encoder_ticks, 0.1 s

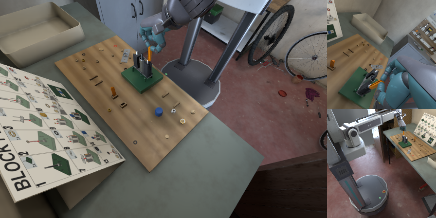R joints -9 89 149 -35 -101 108, 662 -8 989, 0 0 -100, -21 -98 0, 0, tips 18 38 103, 20 55 103, 7 32 73, -8 28 67, -17 30 59. Torso joints 705. Base. Camera 1005 237 1325, -46 -21 -86, -57 82 11
1940,3056,149,1651,895,3282,0,18,38,103,20,55,103,7,32,73,-8,28,67,-17,30,59,705,0,0,2048

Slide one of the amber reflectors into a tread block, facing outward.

1941,3049,149,1652,898,3289,0,18,41,102,20,51,101,7,32,72,-8,28,65,-16,31,60,705,0,0,2048
